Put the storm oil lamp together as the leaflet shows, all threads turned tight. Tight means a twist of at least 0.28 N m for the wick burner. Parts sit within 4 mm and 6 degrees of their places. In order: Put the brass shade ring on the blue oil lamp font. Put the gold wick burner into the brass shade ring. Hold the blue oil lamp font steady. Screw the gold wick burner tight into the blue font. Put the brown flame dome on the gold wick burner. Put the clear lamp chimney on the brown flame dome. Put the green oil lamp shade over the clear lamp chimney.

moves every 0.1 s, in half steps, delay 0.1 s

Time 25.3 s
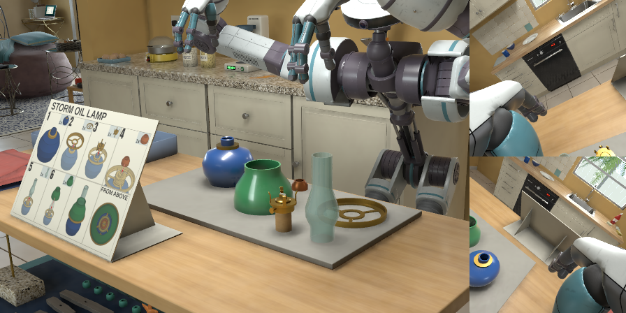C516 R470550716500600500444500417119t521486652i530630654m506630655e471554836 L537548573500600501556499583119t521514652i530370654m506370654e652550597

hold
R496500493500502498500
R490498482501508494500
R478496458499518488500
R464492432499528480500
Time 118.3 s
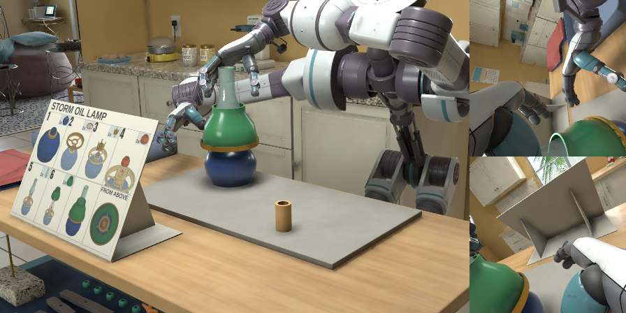C516 R468612682558545432424500435119t521467640i530649641m506649642e479614846 L494573673487574434599502484106t521505653i534379655m510379655e599538616

L507448548
L504462536
L503476522
L502490508
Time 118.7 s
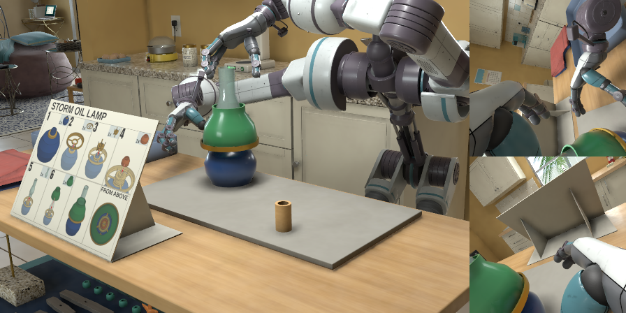C516 R468612682558545432424500435119t521467640i530649641m506649642e479614846 L495565681488574434599502484106t521505653i534380655m510379655e596533621

hold
hold
L500500500
hold
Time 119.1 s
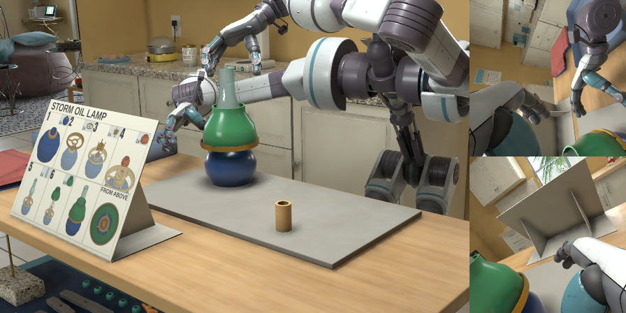C516 R468612682558545432424500435119t521467640i530649641m506649642e479614846 L495564681488574434599502484106t521505653i534380655m510379655e596532621

hold
hold
hold
hold
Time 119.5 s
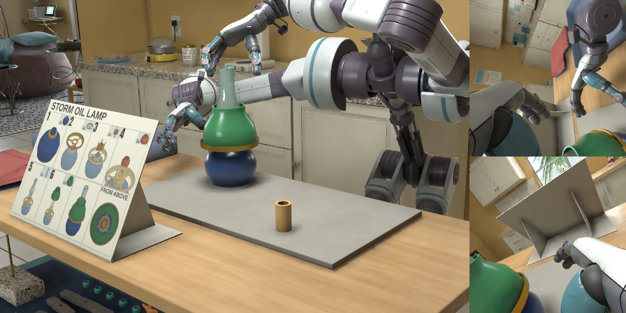C516 R468612682558545432424500435119t521467640i530649641m506649642e479614846 L495564681488574434599502484106t521505653i534380655m510379655e596532621

hold
hold
hold
hold
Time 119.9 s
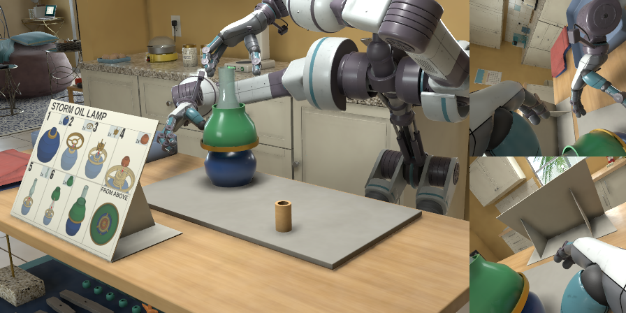C516 R468612682558545432424500435119t521467640i530649641m506649642e479614846 L495564681488574434599502484106t521505653i534380655m510379655e596532621

done
